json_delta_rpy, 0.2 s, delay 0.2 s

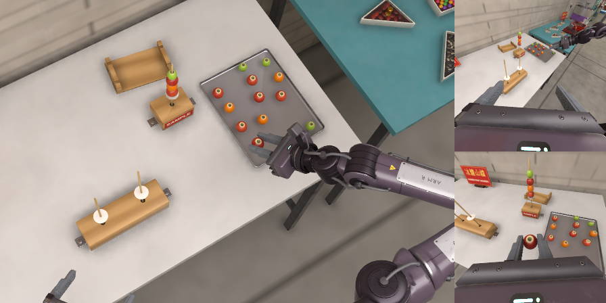R 467 -397 1008, 81 4 -59, 6 -100 1, 28. L 488 101 1174, 21 -81 -55, -95 -29 8, 110. Base. Camera 253 191 2405, 17 -35 -92, -78 -62 9

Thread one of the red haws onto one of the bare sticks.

{"right": {"position": {"x": 11.1, "y": 42.5, "z": 17.2}, "rotation": {"roll": -0.1, "pitch": 0.0, "yaw": 7.6}, "grip": 0.24}}
